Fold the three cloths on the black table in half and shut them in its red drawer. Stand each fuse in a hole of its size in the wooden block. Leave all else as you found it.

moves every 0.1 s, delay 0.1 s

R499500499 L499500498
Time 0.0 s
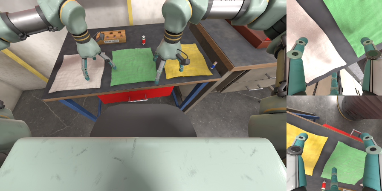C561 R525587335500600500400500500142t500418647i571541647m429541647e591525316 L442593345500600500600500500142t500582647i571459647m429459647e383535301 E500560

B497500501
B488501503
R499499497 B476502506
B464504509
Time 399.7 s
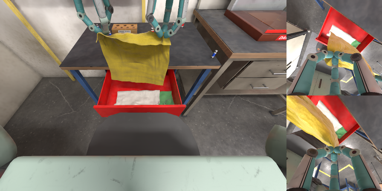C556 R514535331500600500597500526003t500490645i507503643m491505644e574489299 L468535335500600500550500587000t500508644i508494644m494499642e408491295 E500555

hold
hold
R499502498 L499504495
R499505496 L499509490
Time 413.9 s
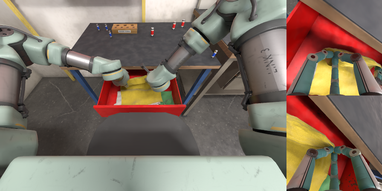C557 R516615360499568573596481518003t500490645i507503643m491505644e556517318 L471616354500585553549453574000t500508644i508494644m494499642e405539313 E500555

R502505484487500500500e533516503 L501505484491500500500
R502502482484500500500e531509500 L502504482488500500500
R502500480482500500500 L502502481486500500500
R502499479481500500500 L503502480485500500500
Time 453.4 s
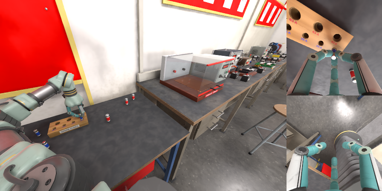C531 R607589264501600500434500425050t500467646i529516647m472517647e625515194 L401611367500600500497500600008t500511645i511494646m489494646e381566298 E540530

L500505498
L500505498m522511485
L500505498
L500504498
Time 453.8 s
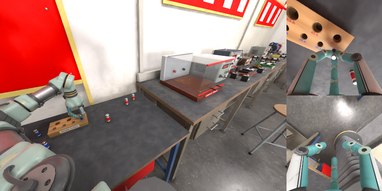C531 R607589264501600500434500425050t500467646i529516647m472517647e625515194 L401613367500600500497500600008t500511645i511494646m489494646e381566298 E540530

L500503498
L500503498
hold
L500502499
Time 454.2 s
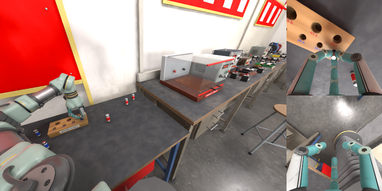C531 R607589264501600500434500425050t500467646i529516647m472517647e625515194 L401615367500600500497500600008t500511645i511494646m489494646e381567297 E540530

hold
L500502498
hold
L501502498
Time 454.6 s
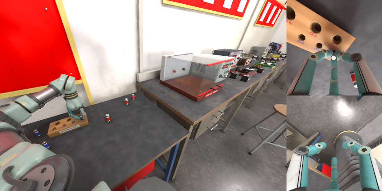C531 R607589264501600500434500425050t500467646i529516647m472517647e625515194 L401616367500600500497500600008t500511645i511494646m489494646e381567298 E540530

hold
L500503498
L500499498
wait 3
R500500498
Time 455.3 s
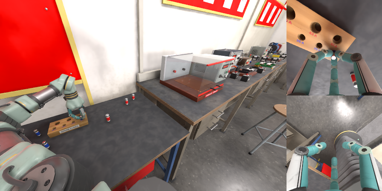C531 R607589264501600500434500425050t500467646i529516647m472517647e625515194 L401616367500600500497500600008t500511645i511494646m489494646e381567298 E540530

hold
Lt500492496i487506493m511506494
Lt500499500i499500500m501500500
Lt500502500i501499500m499499500
Lt500503500i502499500m498499500
Lt500504499i503498499m497499499
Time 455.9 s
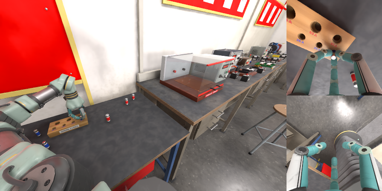C531 R607589264501600500434500425050t500467646i529516647m472517647e625515194 L401616367500600500497500600012t500513646i513493646m488492646e381567297 E540530

Lt500508500i506496500m493496500
Lt500508500i506496500
Lt500506501m495497501
Lt500503501
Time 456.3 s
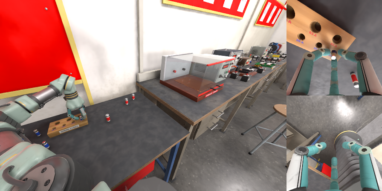C531 R607589264501600500434500425050t500467646i529516647m472517647e625515194 L401616367500600500497500600026t500521646i518489646m482489646e381567297 E540530

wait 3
L500497498
L501494498
L501490498
L501486498
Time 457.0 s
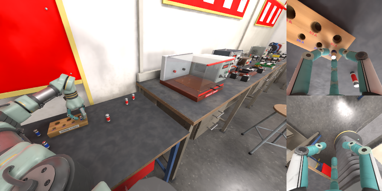C531 R607589264501600500434500425050t500467646i529516647m472517647e625515194 L401615367500600500496500600029t500523647i520489646m481489646e381567297 E540530

L500484498
L500483499
L500486499
hold
